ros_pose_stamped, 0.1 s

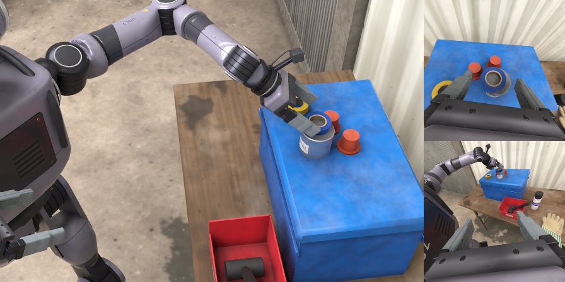R 315 -44 1178, 17 87 -46, 98 -20 -1, 94. L 496 550 1066, 64 42 -64, 56 -83 2, 94. Camera 887 -297 1960, -42 53 -73, 79 62 -1
right_pose: {position: {x: 0.3154, y: -0.0436, z: 1.1779}, orientation: {x: -0.663, y: -0.539, z: -0.398, w: 0.334}}
right_gripper: {position: 0.0940}
left_pose: {position: {x: 0.4961, y: 0.5499, z: 1.0658}, orientation: {x: -0.865, y: -0.270, z: -0.407, w: 0.118}}
left_gripper: {position: 0.0937}

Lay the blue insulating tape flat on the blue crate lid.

right_pose: {position: {x: 0.3152, y: -0.0436, z: 1.1780}, orientation: {x: -0.663, y: -0.539, z: -0.398, w: 0.334}}
left_pose: {position: {x: 0.5075, y: 0.5580, z: 1.0538}, orientation: {x: -0.864, y: -0.270, z: -0.408, w: 0.117}}
